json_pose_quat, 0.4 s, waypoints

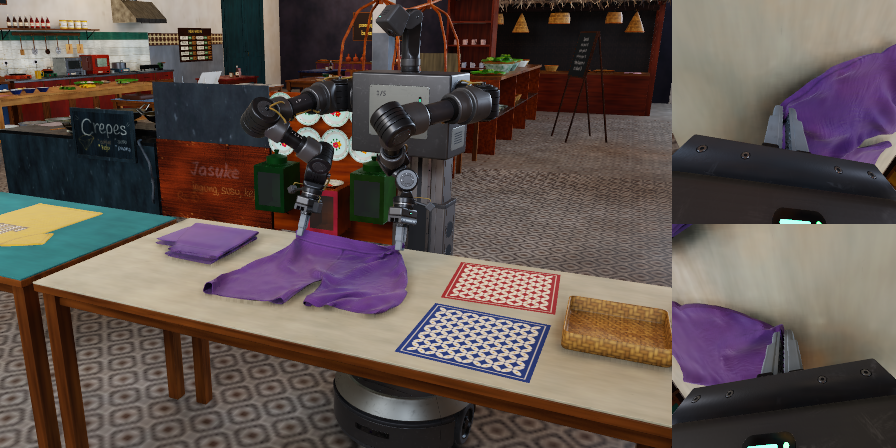R 357 -240 58, 33 -9 -94, -94 -15 -32, 4. L 317 107 58, 32 8 -94, 95 -5 32, 6. Base. Camera 1982 888 689, -82 -50 -29, -52 85 0
{"right": {"position": [0.357, -0.240, 0.058], "rotation": [0.075, -0.741, 0.648, -0.158], "gripper": 0.004}, "left": {"position": [0.317, 0.107, 0.058], "rotation": [0.086, 0.710, 0.684, 0.145], "gripper": 0.006}, "base": [0.000, 0.000, 0.000]}

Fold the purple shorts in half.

{"right": {"position": [0.322, -0.243, 0.027], "rotation": [0.066, -0.744, 0.648, -0.151], "gripper": 0.005}, "left": {"position": [0.282, 0.104, 0.027], "rotation": [0.078, 0.719, 0.678, 0.135], "gripper": 0.007}}
